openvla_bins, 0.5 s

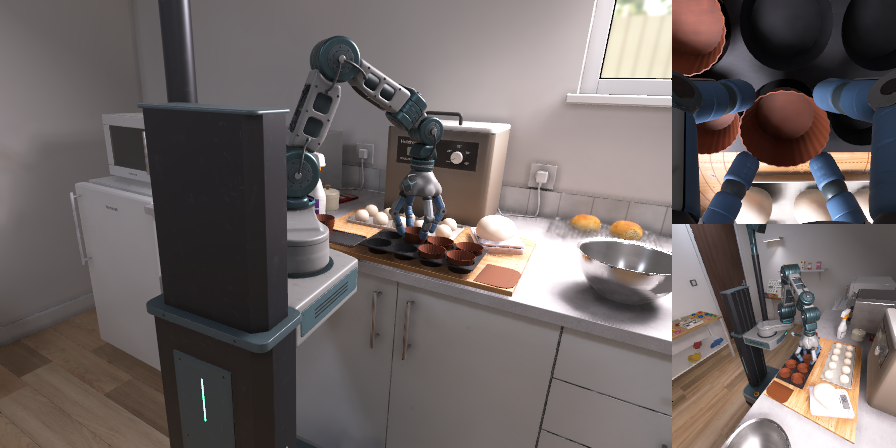R 219 11 1144, -3 95 31, -23 -30 92, 65, tips 0 -41 158, 42 0 157, 0 43 157, -42 0 157. Base. Camera 1281, 2 -95 -31

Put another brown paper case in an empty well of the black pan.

128 134 130 128 128 128 80 128 127 129 128 128 128 128 128 128 128 128 128 128 128 128
